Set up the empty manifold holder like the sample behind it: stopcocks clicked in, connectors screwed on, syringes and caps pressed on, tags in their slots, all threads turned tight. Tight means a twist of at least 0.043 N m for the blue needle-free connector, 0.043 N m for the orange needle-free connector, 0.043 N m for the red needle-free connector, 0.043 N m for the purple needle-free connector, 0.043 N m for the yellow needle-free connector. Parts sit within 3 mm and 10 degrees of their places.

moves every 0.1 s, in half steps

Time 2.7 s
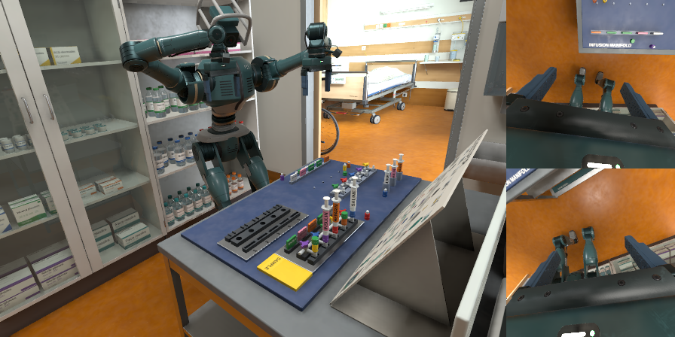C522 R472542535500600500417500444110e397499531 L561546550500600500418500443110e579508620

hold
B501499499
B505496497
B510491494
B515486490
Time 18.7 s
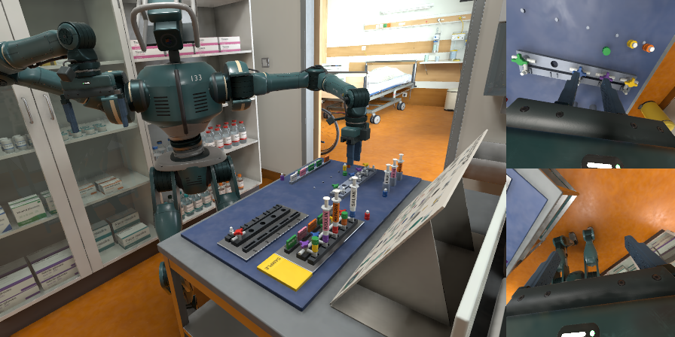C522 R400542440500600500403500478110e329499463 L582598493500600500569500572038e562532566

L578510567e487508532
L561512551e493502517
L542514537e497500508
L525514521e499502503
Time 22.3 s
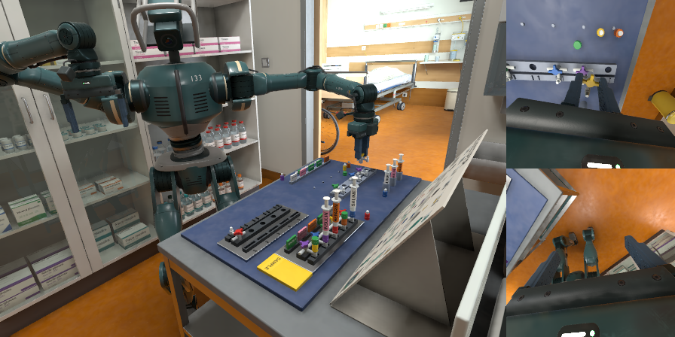C522 R400542440500600500403500478110e329499463 L591596501501600500581499559027e561533568

L404486417501574502500
L402494416500582500500
L402498416500586500500
L401498414501590502500
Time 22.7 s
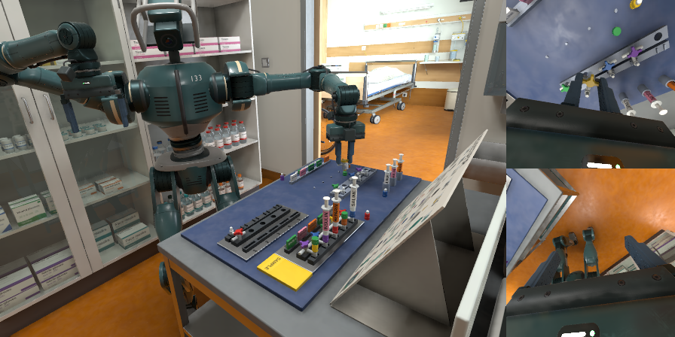C522 R400542440500600500403500478110e329499463 L571594484501600501600499507027e565532555

Re500498500 L402500416501594502500e509490409
L405502419499594503500e503486408
L407498418498596501500
L405502419500596500500
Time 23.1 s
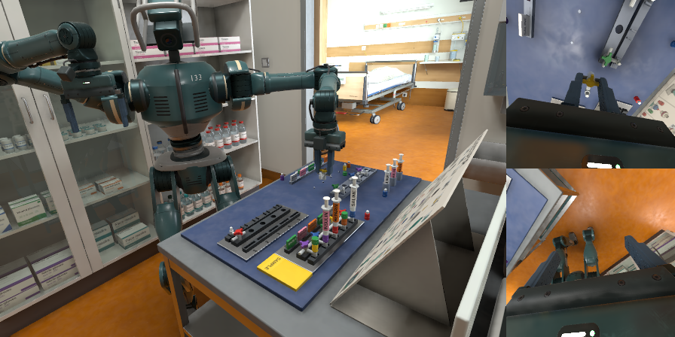C522 R400542440500600500403500478110e329499463 L548594464500600501575500434027e566530535

L405500419500596500500
L404500417499596503500
L402500416499596503500e463494391
L402500416498592501500e451490390
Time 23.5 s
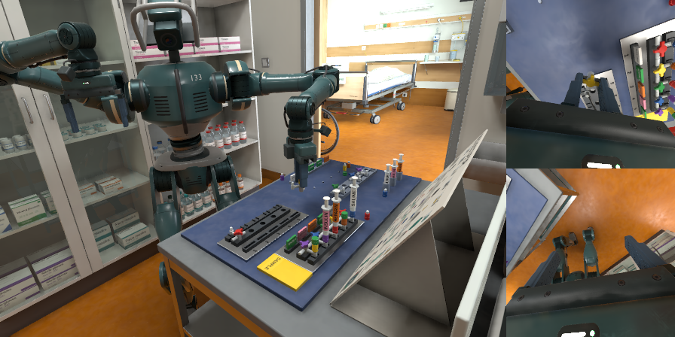C522 R400542440500600500403500478110e329498463 L527594446500600501514501401027e560529511

L402502418498586501500
L404504417500582500500
L409506421500570500500
L415510429498560501500
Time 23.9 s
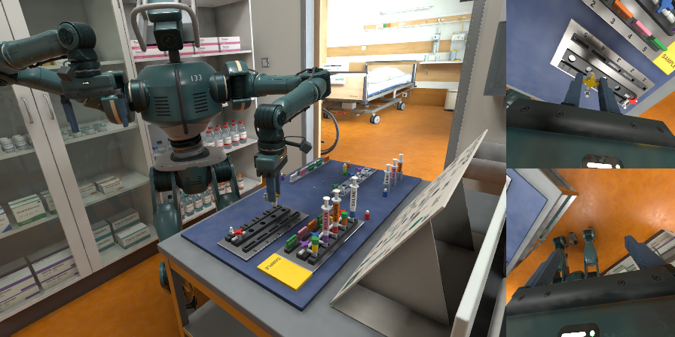C522 R400542440500600500403500478110e329499463 L507595428500600501457501410027e547529490

L428514441498548501500
L442516449498536501500
L458520463500524500500
L474524477500516500500
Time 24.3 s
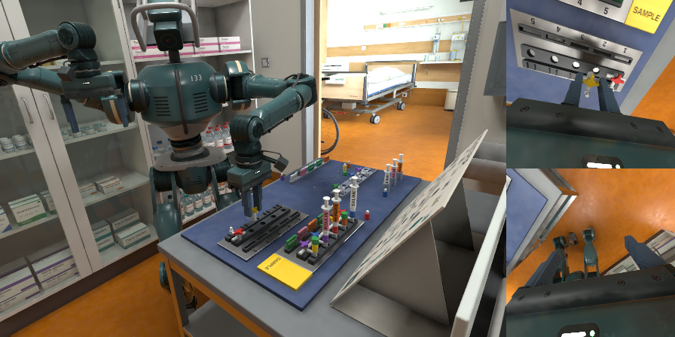C522 R400542440500600500403500478110e329499463 L494598417500600501433501426027e535532479

L487520489
L497512495498502501500
L500506500
hold
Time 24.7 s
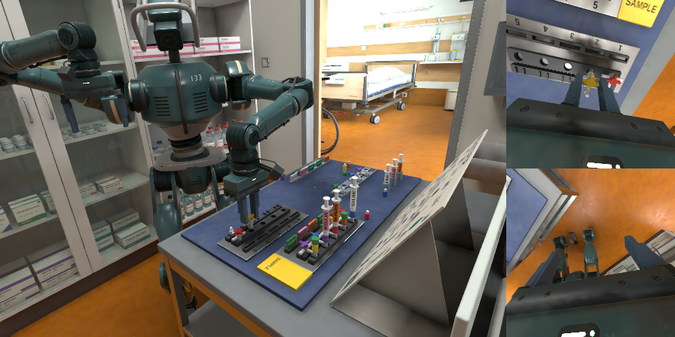C522 R400542440500600500403500478110e329499463 L493602416500600500430500428027e533534477

hold
hold
L502504499
L502508499
L500512500
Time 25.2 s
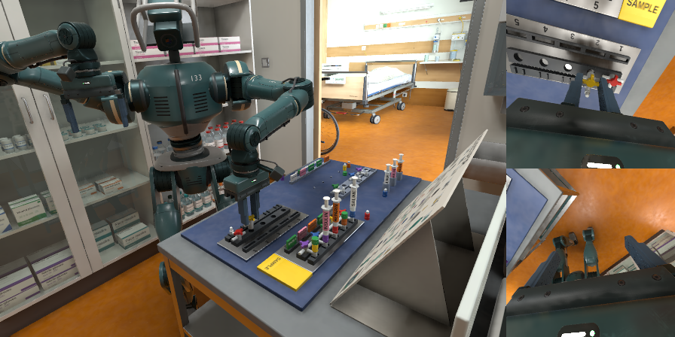C522 R400542440500600500403500478110e329499463 L493602416500600500430500428027e533534477

L500514500
L500518500
L500524500
L500526500
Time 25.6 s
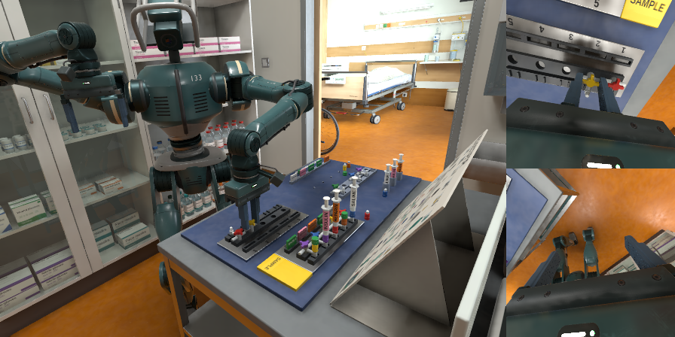C522 R400542440500600500403500478110e329499463 L493606416500600500430500428027e532536477

L500526500
L500532500
L500538500
L500540500
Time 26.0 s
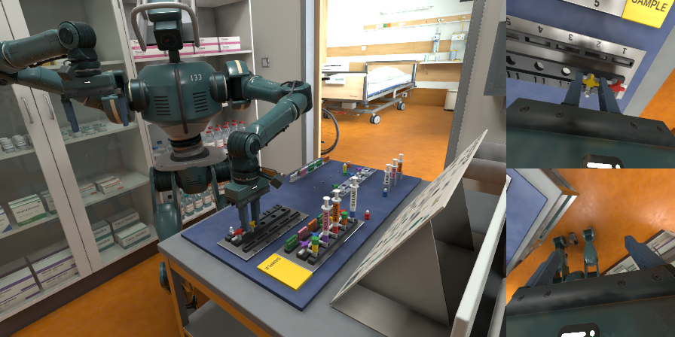C522 R400542441500600499403500478110e329499463 L493607416500600500430500428027e532537477

L500538500
L500528500
L500518500
L500508500
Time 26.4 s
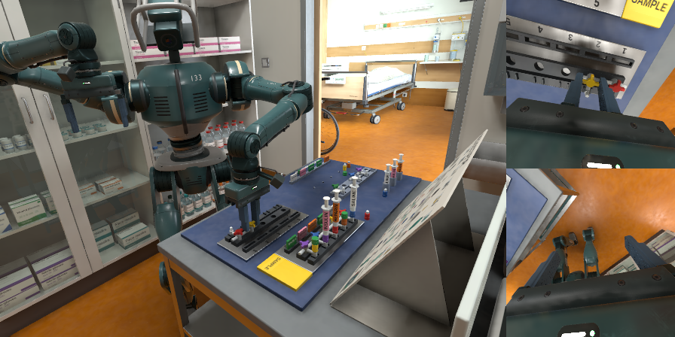C522 R400542440500600500403500478110e329499463 L493607416500600500430500428027e532537477

L500500500
L500498500
hold
hold
L500498500502500499510
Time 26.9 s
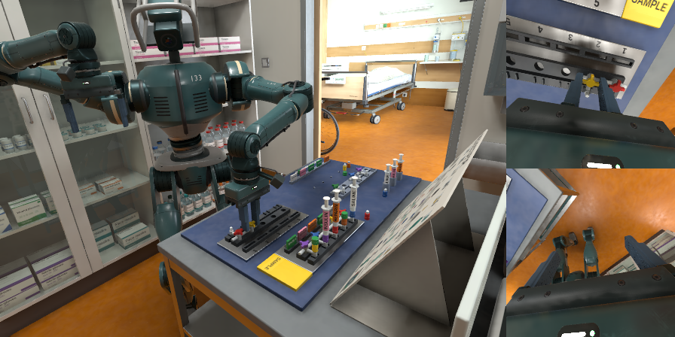C522 R400542440500600500403500478110e329499463 L493607416500600500430500428027e533536477

L500498500502500499508
hold
hold
L500496500
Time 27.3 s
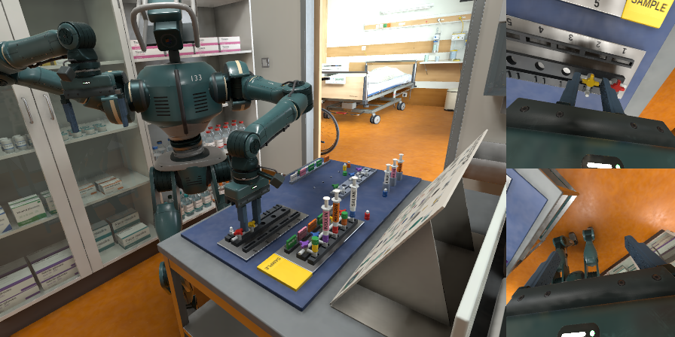C522 R400542440500600500403500478110e329499463 L493606416500600500430501428035e532536477

L500490500
L505480504
L513470511
L534466525
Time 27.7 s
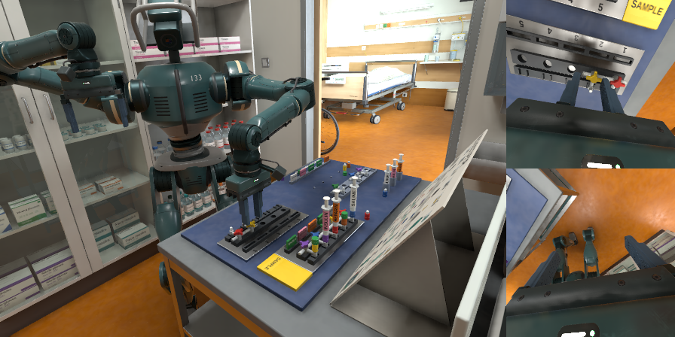C522 R400542440500600500403500478110e329499463 L495601417500600500430501428035e534534478

L560472545
L585482563e577482568
L600488574e581484589
L606494577501500502503e578492597
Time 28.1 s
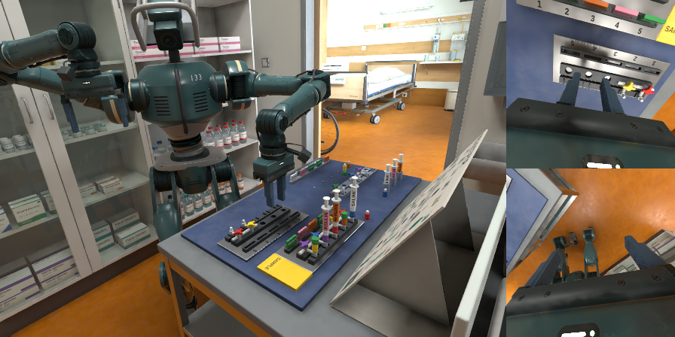C522 R400542440500600500403500478110e329499463 L510598429500600500430500428035e549530492

L607498579e567494601
L607498579
L606500580502498499500
L605500578
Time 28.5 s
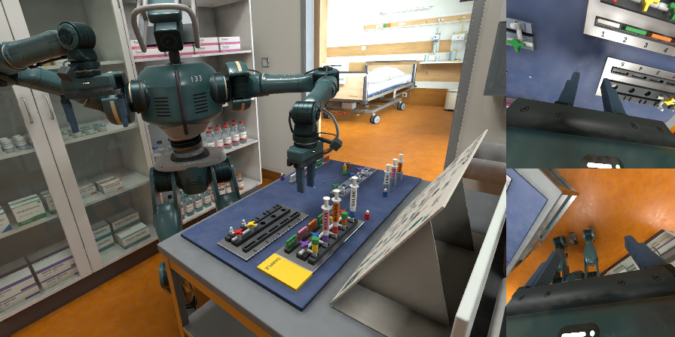C522 R400542440500600500403500478110e329499463 L536597448500600500431500428038e561530514

L605504578
L596508571
L586512565
L570514551
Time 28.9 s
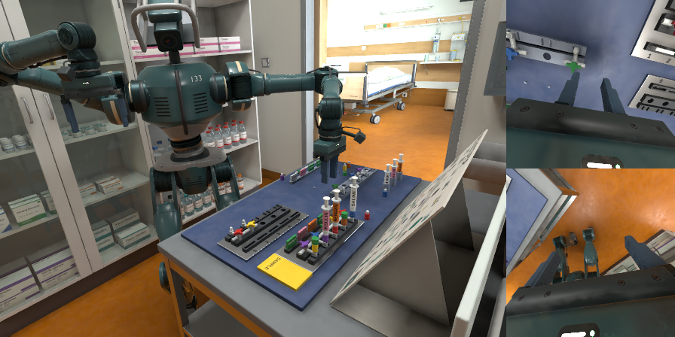C522 R400542440500600500403500478110e329499463 L555599463500600500431500428038e566532534

L548518536
L529520521
L512516510
L503508501
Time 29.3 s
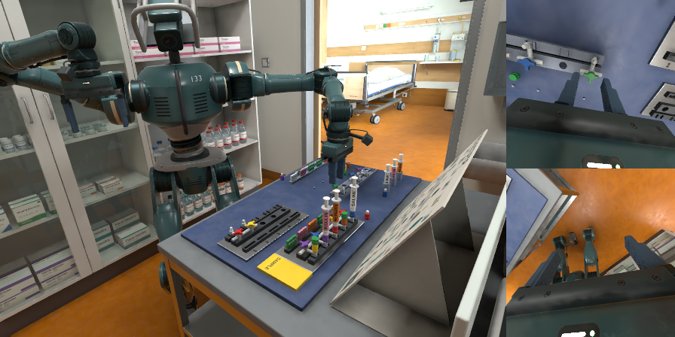C522 R400542440500600500403500478110e329499463 L561602467500600501431501428038e566532540

hold
hold
hold
L499508498
L499518498
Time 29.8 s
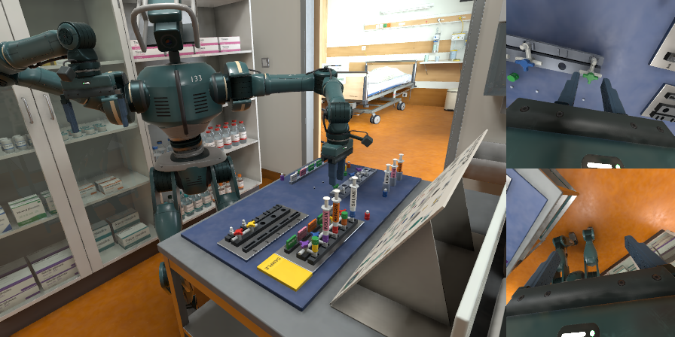C522 R400542440500600500403500478110e330499463 L560603467500600501431501428038e566533540

L500524500
L500524500
L500518500
L500512500
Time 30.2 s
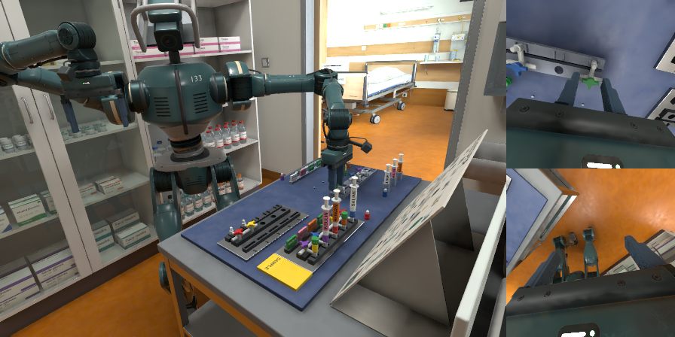C522 R400542440500600500403500478110e330499463 L560608467500600501431501428038e566533539

L500506500
hold
hold
L500500500500498500462
hold
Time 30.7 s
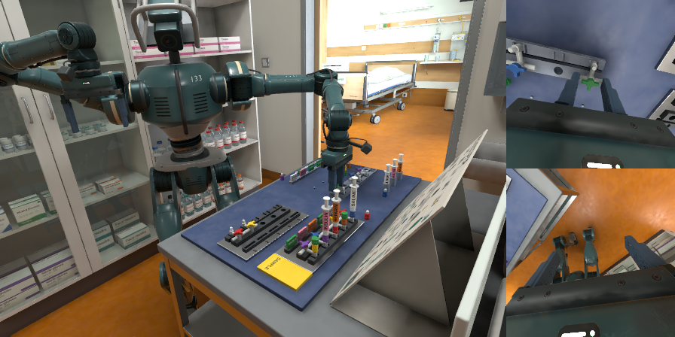C522 R400542440500600500403500478110e330499463 L560608467500600501431501427036e566534538

hold
hold
hold
hold
L500496500
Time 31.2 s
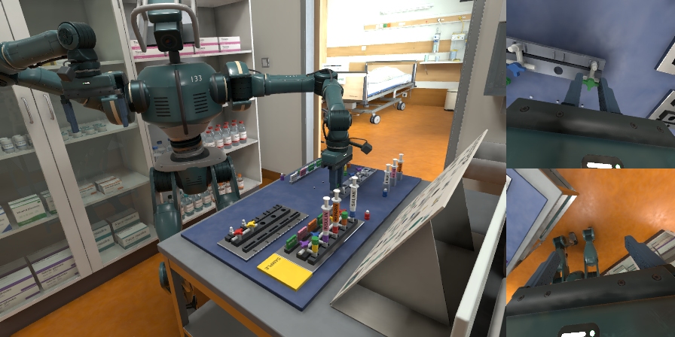C522 R400542440500600500403500478110e330499463 L560608467500600501432501427027e566534538

L500488500
L500472500500498500500
L496460497500492500500e502488504
L480460488500474500500e500488491
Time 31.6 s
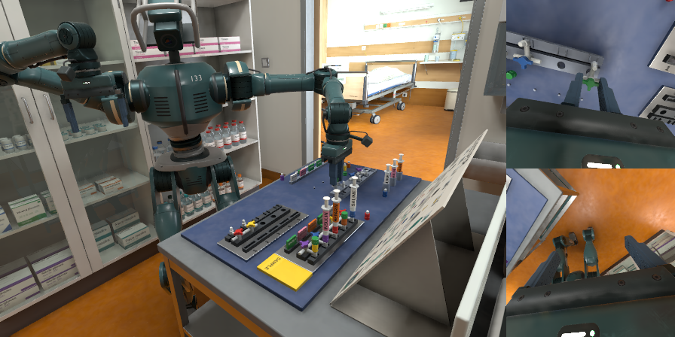C522 R400542440500600500403500478110e329499463 L560603467500600501433501425027e566532539

L461464473500454500500e499490473
L445474461500434500500e497494456
L438480456500420500500e493494447
L436488457500412500500e492494446
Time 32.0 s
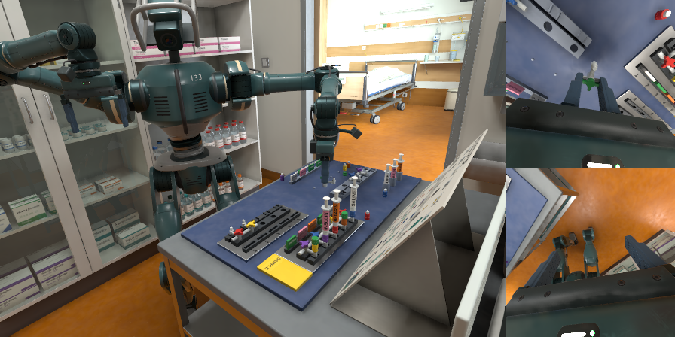C522 R400542440500600500403500478110e329499463 L548597458500600501480501402027e566531531

L439492457500408500500e491496444
L442496458500406500500e487496446
L445498461497404499500e485496447
L447498460497404499500
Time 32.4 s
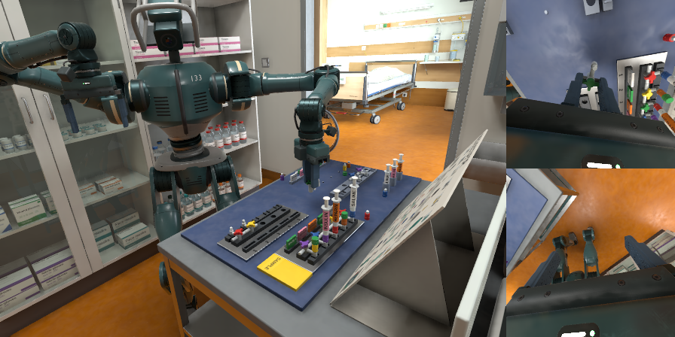C522 R400542440500600500403500478110e329499463 L536596449500600500547500412027e563530519

L446498463500406500500
L446500463500406500500
L446502463500406500500
L448502462498406501500
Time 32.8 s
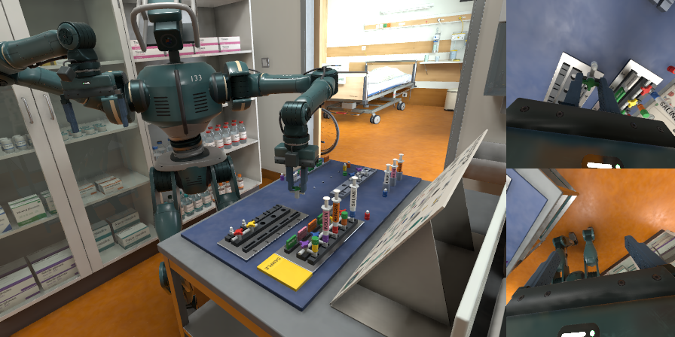C522 R400542440500600500403500478110e329499463 L525596441500600501592500461027e559530508

L445502461498404501500e474498450
L443502460500406500500e467492445
L440504459500408500500e463498443
L442504458499416498500
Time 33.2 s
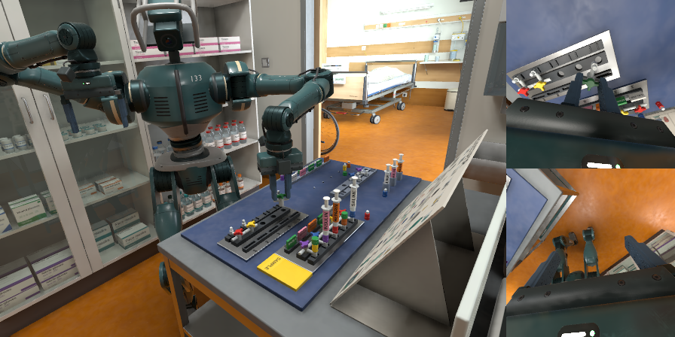C522 R400542440500600500403500478110e329499463 L512597432500600501596500528027e552530497

L445504461500424500500
L450510465498436501500
L455512467498448501500
L467514477500464500500
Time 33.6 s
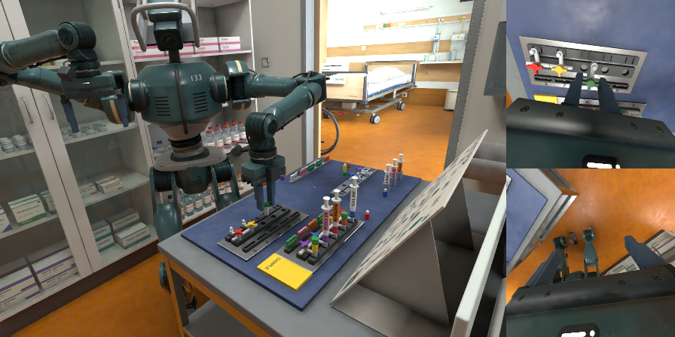C522 R400542440500600500403500478110e329499463 L503599426500600500577500563027e544531487

L478516484500476500500
L490514494
L496510497500496500500
L500506500
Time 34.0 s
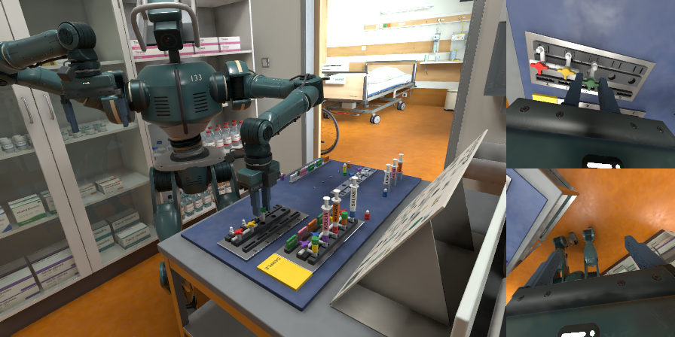C522 R400542440500600500403500478110e329499463 L500602424500600500570500572027e542533484

hold
hold
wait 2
L500502500
L500506500
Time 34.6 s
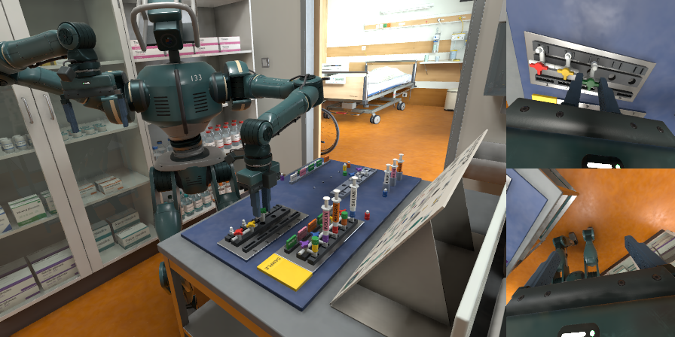C522 R400542440500600500403500478110e329499463 L500602424500600500570500572027e542533484

L501510502
L500514500
L500520500
L500524500
